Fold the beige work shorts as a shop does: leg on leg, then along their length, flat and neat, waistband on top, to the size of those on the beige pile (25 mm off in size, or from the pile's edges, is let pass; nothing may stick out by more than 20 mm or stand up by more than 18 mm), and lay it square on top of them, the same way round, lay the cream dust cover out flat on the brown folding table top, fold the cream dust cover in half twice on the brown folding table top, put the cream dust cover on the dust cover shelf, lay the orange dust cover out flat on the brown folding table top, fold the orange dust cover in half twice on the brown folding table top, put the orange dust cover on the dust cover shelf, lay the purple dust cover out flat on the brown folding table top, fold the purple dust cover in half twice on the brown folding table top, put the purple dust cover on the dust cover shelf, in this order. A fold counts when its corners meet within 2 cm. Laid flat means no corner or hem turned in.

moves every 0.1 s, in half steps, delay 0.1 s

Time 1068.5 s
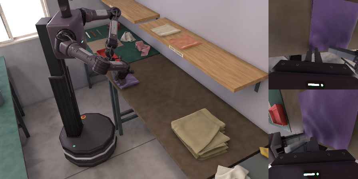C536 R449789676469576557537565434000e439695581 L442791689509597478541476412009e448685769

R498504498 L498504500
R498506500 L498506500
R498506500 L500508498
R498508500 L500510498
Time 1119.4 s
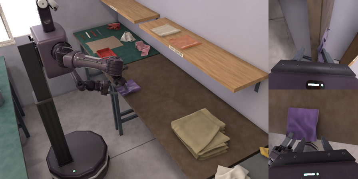C536 R464777635524593528564506423055e462679550 L450800662593534514534406505060e346742704

L496498503
L497498505
L497500505
L495498506
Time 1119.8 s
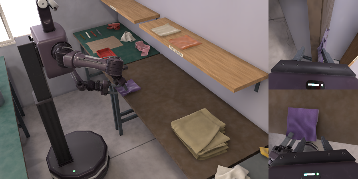C536 R464777635524593528564506423055e462679550 L450800662593534514534406505060e346741705

L494498508
L496500507
L496498507
L495498506
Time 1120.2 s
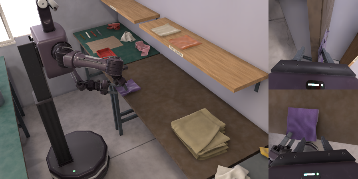C536 R464777635524593528564506423055e462679550 L450801664593534514534406505060e345741706

L495500504
L496500503
hold
hold
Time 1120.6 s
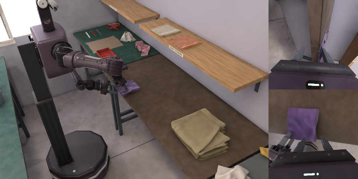C536 R464777635524593528564506423055e462679550 L449800665593534514534406505060e345741706

hold
hold
hold
L496500503
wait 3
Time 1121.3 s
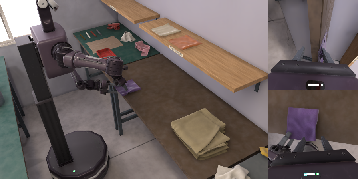C536 R464777635524593528564506423055e462679550 L449801665593534514534406505060e345741707

L497494501
L497490501
L498486499
L498482499
L496482500
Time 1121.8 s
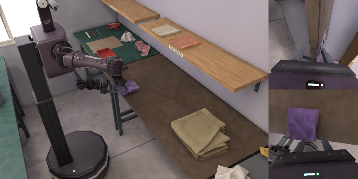C536 R464777635524593528564506423055e462679550 L449799665593535514534406505060e344740707

L492482498
L490484497
L488484498
L488484498
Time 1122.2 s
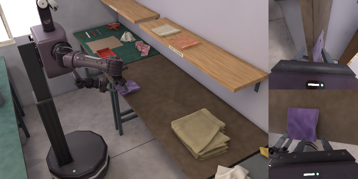C536 R464777635524593528564506423055e462679550 L447795665593535514534406505060e343739709

L488486496
L491490500
L493492501
hold
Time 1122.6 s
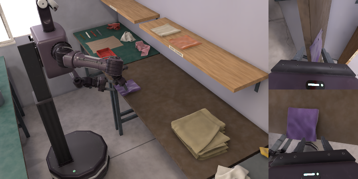C536 R464777635524593528564506423055e462679550 L445792664593535514534406505060e341739710

hold
hold
L501500498
L504504497
L508508497
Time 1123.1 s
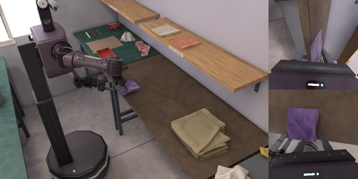C536 R464777635524593527564506423055e462679550 L446792664593534514534406505060e342739710

L510512498
L510512498
L510514498
L507514499
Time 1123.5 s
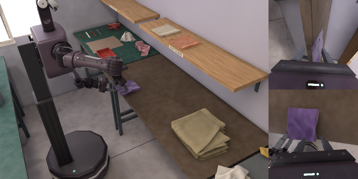C536 R464777635524593528564506423055e462679550 L448795664593534514534406505060e344740708

L504514500
L503516499e513502493
L501516498
L500512500
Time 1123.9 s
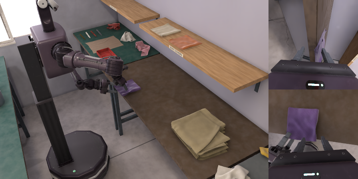C536 R464777635524593528564506423055e462679550 L449799663593534514534406505060e345741706

L498506499
L497502501
hold
hold
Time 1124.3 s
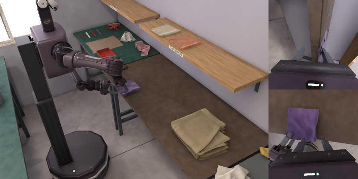C536 R464777635524593528564506423055e462679550 L450801663593534514534406505060e345741705

L496500503
L495500504
L495498506
L494498508
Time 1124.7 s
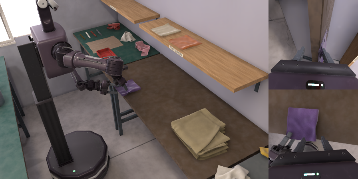C536 R464777635524593528564506423055e462679550 L449801664593534514534406505060e345741706

L494500508
hold
L498500504
hold
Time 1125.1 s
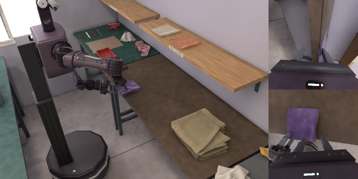C536 R464777635524593528564506423055e462679550 L449801665593534514534406505060e345740707

hold
L497496501
L497490501
L498484499
L496482498
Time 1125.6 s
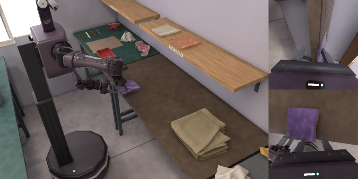C536 R464777635524593528564506423055e462679550 L448799666593534514534406505060e344740708

L495482497
L493482496
L490482497
L490482497
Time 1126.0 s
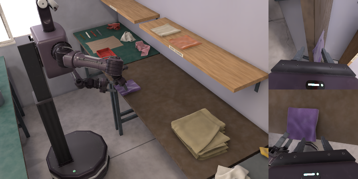C536 R464777635524593528564506423055e462679550 L448796665593535514534406505060e343739709

L490484497
L488486496
L490490497
L494492499
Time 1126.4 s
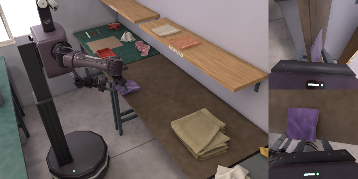C536 R464777635524593528564506423055e462679550 L446793664593535514534406505060e342739710

hold
hold
hold
R496498495499494497500
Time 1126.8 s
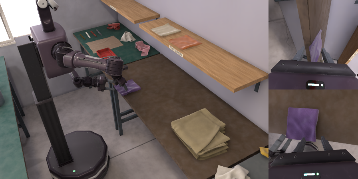C536 R464777635524593528564506423055e462679550 L445792664593535514534406505060e342739710

R494496490501486494500
R495496484500478491500
R492496480499472488500
R490496479499468488500
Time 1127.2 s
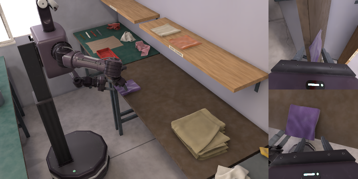C536 R464776632525592531575502434055e460678544 L445792664593534514534406505060e342739710

R490496479499468488500
R491494482500470487500
R491496482500470487505
R493496483500470487500
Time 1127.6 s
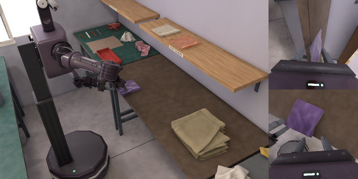C536 R462776628526589537589493454055e455678535 L445792664593534514534406505060e342739710

R493496483498470486500
R490496484498470486500
R490498484499472484500
R491498486499472484500
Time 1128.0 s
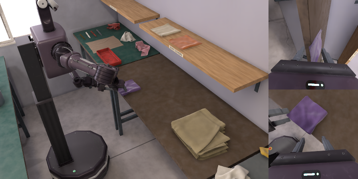C536 R461775624527587542595483475060e450677527 L445792664593534514534406505060e342739710

R491498486499472484500e470512467
R491498486500472482500e466514462
R489498486500472482500
R490498488498472481500
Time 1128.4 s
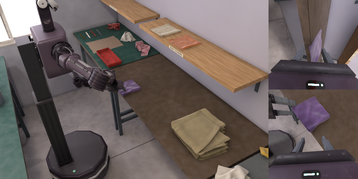C536 R459775621528584547596472493060e445679522 L445792664593534514534406505060e342739710

R491498491498472481500
R492498494501474480500
R490498493502474479500
R490498493500474478500
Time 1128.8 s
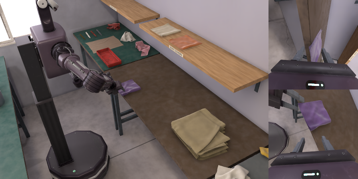C536 R458775619530579554588456515060e438679516 L445792664593534514534406505060e342739710

R491498495500476478500
R490500497503476477500e480508487
R492500498503478477500
R492502498501478476500
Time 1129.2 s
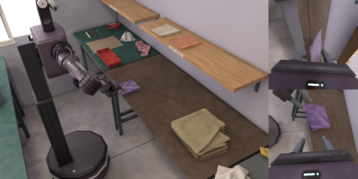C536 R456775618532573560575442530060e434680513 L445792664593534514534406505060e342739710

R495502502502478474500
R495508502501480471500
R495508502501482471500
R492510503501484471500
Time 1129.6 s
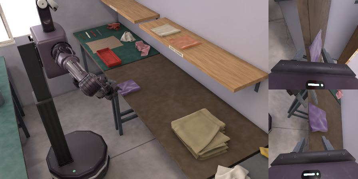C536 R455777618537565567556427540060e435682514 L445792664593535514534406505060e342739710

R493510505501484471500
R492514507502486470500e512532515
R494516508505492469500e509546518
R490524511506502471500 L497500501502498496500
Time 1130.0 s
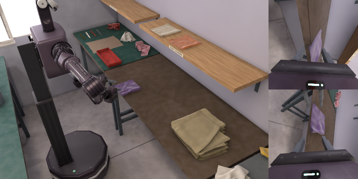C536 R454780619542556571536418543060e437687516 L445792664593534514534406505060e342739710

R488530514508510475500 L496500500501498494500
R486538518512520481500 L496500500500496491500
R485540521514526487500 L495498502501496489500
R484534523515526488500 L493498501503496490500
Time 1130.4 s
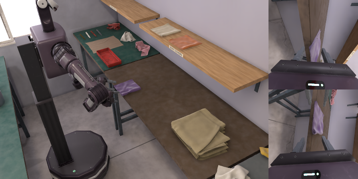C536 R452788623560541569526409532060e439710529 L445792664594529517528404505060e342740707

R487526525518526487500e456596551 L493498501504494488500
R505514534520520483500e446582540 L496498500502494488500
R523504539519512481500e454560533 L496498500502496488500
R528498533514504485500e472536524 L497500501502498492500
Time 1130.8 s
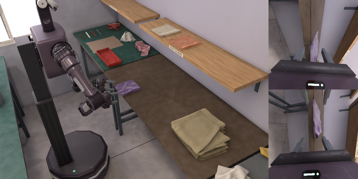C536 R453792630573523564517403515060e429727539 L444792664596520521519402504060e342742703

R520498522507500490500e486518513 L497500501500498496500
R510498512503500495500e495508506 L497498501
hold
hold
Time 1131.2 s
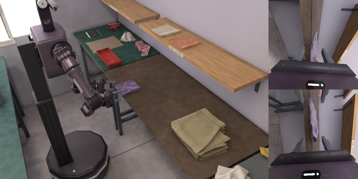C536 R456792633575517564513401511060e427730541 L444792664596518522517402504060e342743702

hold
R501498503 L499498502
R505496507e495500497 L504498502
R507496513e493502496 L505498503501500498500
R509496514e496502500 L504496505
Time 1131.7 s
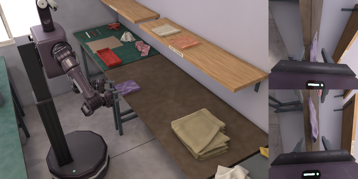C536 R457791634575517564513401511060e426730540 L445792665596518522517402504060e342743702

R511494514 L504496505
R510496516500500500503 L506496505500500500503
R509496514
R505498507 L502498501
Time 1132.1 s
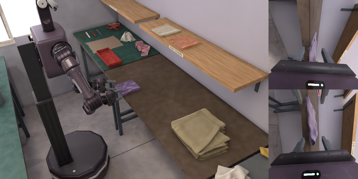C536 R460791637575517564513401511060e427731541 L446791666596517522517401504060e343743702

R501496503500500500495 L500496500500500500496
R497494501500500500487 L497494501500500500488
R498492499 L497492501
R498492499500500500482 L497490501500500500482
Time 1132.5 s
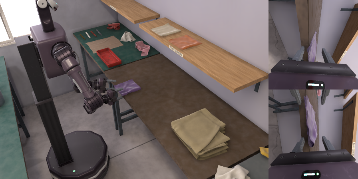C536 R460790638575517564513401511058e427730541 L446790666596517522517402504063e343742703

R497490501 L497488501
R497490501500500500493 L497488501500500500478
R498490499 L500490500
R500490500 L500494500
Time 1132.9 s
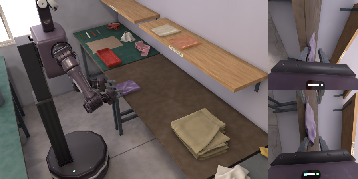C536 R460788638575517564513402512038e427729540 L446788666596518522517402504034e342742704

L500496500
R501496503 L502498501
Le510498503
hold
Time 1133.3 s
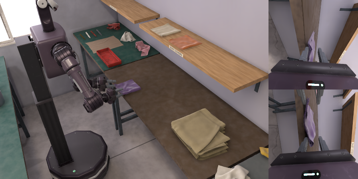C536 R461787638575517564513402512038e428729540 L447788666596518522517402504034e343742704

hold
L497498501
R498500499500500500490 L497498501500500500494
hold
R498500499500500500483 L498500499500500500487
R498504499 L498502499
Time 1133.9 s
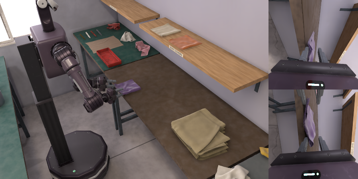C536 R461787638575517564513402511034e428729540 L447788666596518522517402504034e344742704

R498506499500500500487 L496504498500500500480
R497506501 L496504498
R496506500500500500493 L496506498501500498494
R496506500 L497506501
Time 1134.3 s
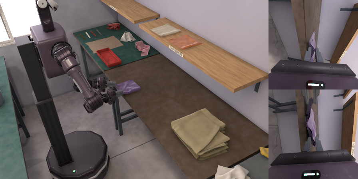C536 R461789638574518564513402512007e427730541 L447789666596518522517402504007e344742703

R498506499501500498495 L497506501500500500495
R498506499 L497508501
R496506500500500500500 L496508498
R496506498 L496504498
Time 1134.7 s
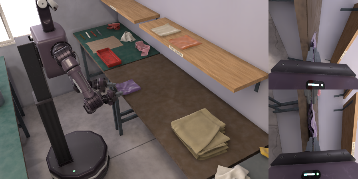C536 R460791638575517564513401511003e426731542 L446791666596517522517402503003e343742703

L497502501
hold
R497500501 L497500501
hold
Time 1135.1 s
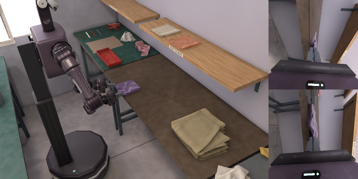C536 R460792638575517564513401511003e426731542 L446791666596517522517402504003e343742702

hold
hold
R500486500497500501500 L500486500499500502500
R502472501495500504500 L502474501497500505500
R505458503494500508500 L503460504497500510500
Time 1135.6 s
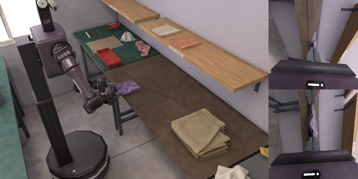C536 R460789638574520564515402513003e427729540 L446789666596520522519402505003e343742704

R509450505493500510500 L506450505498500512500
R512446506493500510500 L512446508498500512500
R516446508491500509500e531462480 L515448510496500512500
R520448510490500511500 L519448512495500513500
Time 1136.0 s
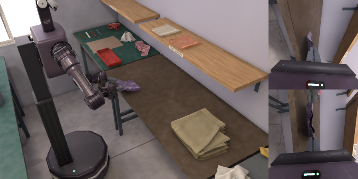C536 R464777639573529562522404519003e433721534 L449778667593529521528404507003e343738711

R520450513490498511500 L520448510497500514500e516484526
R520450513493498510500 L521448511498500512500e520484522
R521450511494500508500 L522452514497500510500e518486518
R521450511495500506500 L523452512498500508500e516486517
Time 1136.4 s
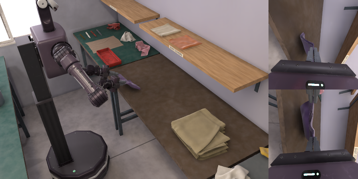C536 R469767642570539561529408525003e438713531 L454767670590539520538408509003e346735716

R522450514495500506500 L521450511498500508500
R524450515495500506500 L522450514498500508500
R525452513495500504500 L524450515499500506500
R522452514495500504500 L524452515497500505500
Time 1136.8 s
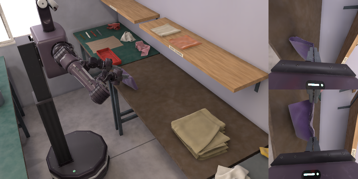C536 R475756645568544559533410529003e441707529 L460756673588544520543410509003e350732719

R524452515495500504500 L525454513497500505500
R524452515498500504500 L526454516
R526454516498500504500 L526452516499500502500
R525454517 L525454517499500502500
